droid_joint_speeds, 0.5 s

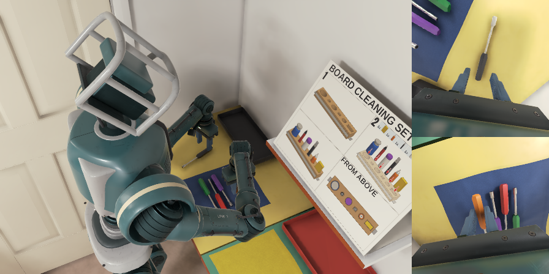R joints 51 3 -78 74 50 -89 -22, 415 45 838, -1 -2 -100, -100 0 1, 19. L joints 10 -3 16 102 -6 -111 2, 397 300 844, 0 -1 -100, -33 94 -1, 46. Torso joints 491. Base. Camera -68 -767 2078, 28 64 -72, 91 -41 -1

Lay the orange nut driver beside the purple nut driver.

[-0.09, -0.03, -0.05, -0.16, -0.07, 0.15, -0.05, 1.00, -0.02, 0.02, 0.02, -0.26, 0.03, 0.28, -0.02, 0.95, 0.000, 0.000, 0.000, 0.000]
